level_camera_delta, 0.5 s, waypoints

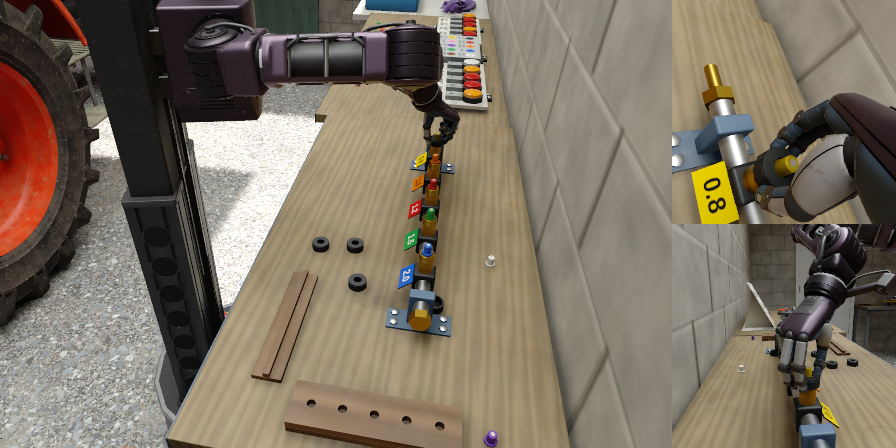R 237 545 1063, 0 100 0, 88 0 48, 27, tips 13 20 104, 20 60 106, 5 60 106, -8 34 50, -17 33 46. Base. Camera 1495, 0 60 80, 100 0 0

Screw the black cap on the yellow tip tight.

R500500500499632500485t502511497i499493499m499493498r499501498l500501498 B500500500
